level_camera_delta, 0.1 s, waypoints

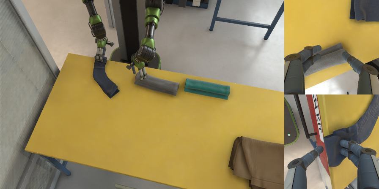R -327 1518 1107, -13 86 -50, -20 -52 -83, 40, tips 0 -29 146, 12 28 146, -12 28 146. L -71 1395 884, -5 98 -20, -63 13 77, 49, tips 0 33 145, 12 -33 146, -12 -33 146. Base. Camera 2328, -3 88 47, 100 3 0

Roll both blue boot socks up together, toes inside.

R501506507477500505499t500500500i500499501m500499500 L499500499t500500500i500500500m500499500 B500500500
